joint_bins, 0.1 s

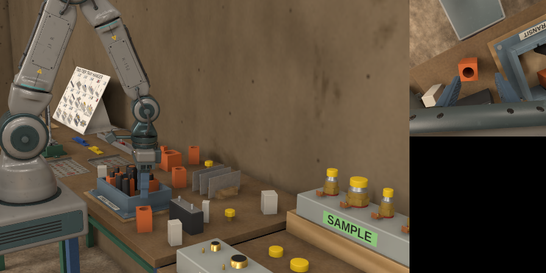R joints 11 16 -6 142 4 25 -1, 342 -83 107, -4 2 -100, 34 94 0, 59. Torso joints 574. Base. Camera -293 -1347 629, 53 81 -26, 84 -55 1

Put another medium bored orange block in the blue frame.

132 130 129 129 130 125 124 136 128 128 128 128
